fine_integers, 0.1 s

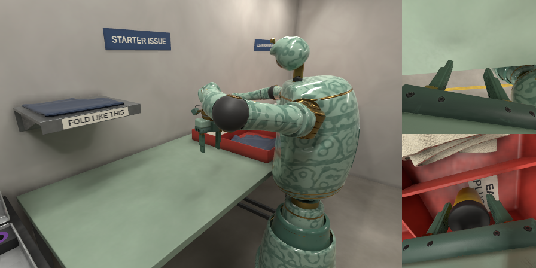R 435 -630 35, 2 -2 -100, 90 -44 3, 66. L 408 202 201, -1 0 -100, -69 -72 1, 60. Base. Camera 206 1043 554, 26 -91 -32, -96 -27 -1
43542,-62960,3493,26421,16437,129,6635,40789,20237,20137,29105,-11734,-75,5996,0,0,0

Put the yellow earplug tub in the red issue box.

43526,-62890,3537,26425,16439,123,8235,40804,20252,20131,29102,-11733,-72,5996,15,-2,-1
